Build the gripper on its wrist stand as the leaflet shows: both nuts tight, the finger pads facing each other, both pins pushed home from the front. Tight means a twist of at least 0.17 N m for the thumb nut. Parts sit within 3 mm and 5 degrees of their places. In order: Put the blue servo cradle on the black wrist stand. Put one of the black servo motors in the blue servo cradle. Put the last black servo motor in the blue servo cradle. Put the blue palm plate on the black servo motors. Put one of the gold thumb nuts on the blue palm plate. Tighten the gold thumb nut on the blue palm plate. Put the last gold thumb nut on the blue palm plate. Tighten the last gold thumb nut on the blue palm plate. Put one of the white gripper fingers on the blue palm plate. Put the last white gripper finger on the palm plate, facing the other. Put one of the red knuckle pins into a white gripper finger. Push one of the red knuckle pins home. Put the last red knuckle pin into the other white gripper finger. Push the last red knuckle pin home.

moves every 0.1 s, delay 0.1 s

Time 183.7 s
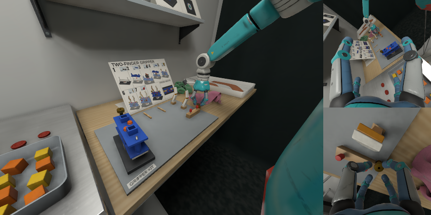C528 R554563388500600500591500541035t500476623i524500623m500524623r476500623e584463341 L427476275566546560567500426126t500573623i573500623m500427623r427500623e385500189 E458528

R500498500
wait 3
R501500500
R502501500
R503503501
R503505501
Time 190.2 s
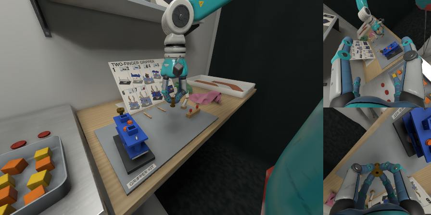C528 R510535334500600499426501567019t500484623i516500623m500516623r484500623e574446340 L427476275566546560567500426126t500573623i573500623m500427623r427500623e385500189 E458528

R475498469500468500500i481501489r518501490
R475498468499468500500i481501489r518501490
R475499468499468500500i481501490r518501490e462499500
R475499468500468501500i481501490r518501490
R476500470500470501500i481501490r518502490
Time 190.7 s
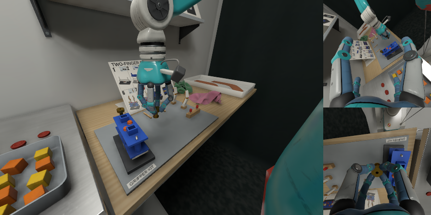C528 R495535317501600499401501511019t500484623i516500622m500516623r484500623e555446342 L427476275566546560567500426126t500573623i573500623m500427623r427500623e385500189 E458528

R478501472500472500500i481502489r518502490
R483503478500478500500i481502489r518502490
R488504484500484500500i481502489r518502490
R493504490500490500500i481502490r518502490
R497503495500496501500i481502490r518502490
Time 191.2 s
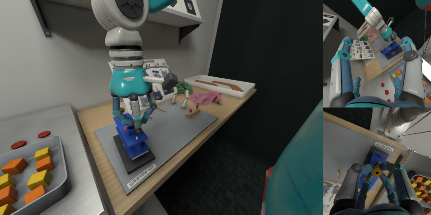C528 R485537305501600500405501468019t500484623i516500622m500516623r484500623e538449340 L427476275566546560567500426126t500573623i573500623m500427623r427500623e385500189 E458528

Ri481502490r518502490
R501499500500500500500i481502489r518502490
Ri481502489r518502490
Ri481502489r518502490
Ri481502490r518502490
Ri481502490r518502490
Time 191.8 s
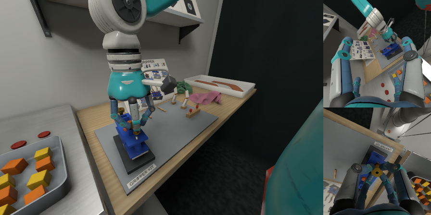C528 R485538305501600500406501466019t500484623i516500622m500516623r484500623e537449340 L427476275566546560567500426126t500573623i573500623m500427623r427500623e385500189 E458528

Ri481502490r518502490
Ri481502489r518502490
Ri481502489r518502490
R501500499i481502489r518502490
R500501499i481502489r518502490
R500502498t500512494i481502490r518502490
R500503498i481502490m500480488r518502490
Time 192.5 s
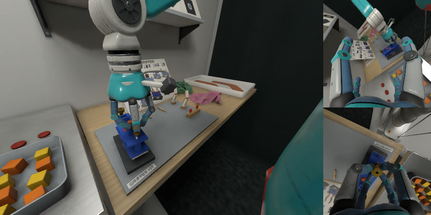C528 R485539304501600500406501466019t500484623i516500622m500516623r484500623e536450340 L427476275566546560567500426126t500573623i573500623m500427623r427500623e385500189 E458528

R500504499i481502490r518502490
R500504499i481502489r518502490
R500504499t500513493i481502490m500480489r518502490
R500503499i481502490r518502490
R500502499i481502490r518502490
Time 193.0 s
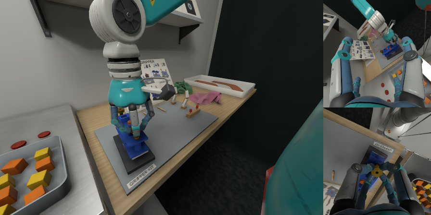C528 R484542304501600500406501466019t500484623i516500623m500515623r484500623e535452340 L427476275566546560567500426126t500573623i573500623m500427623r427500623e385500189 E458528

R501501499i481502489r518502490
R501500499i481502489r518502490
Rt500514493i480502489m500479488r520502489
Rt500513493i481502490m500480489r518502490
Rt500514493i480502489m500479488r520502489
R500499499500503500500t500517490i476502485m500475484r524502485
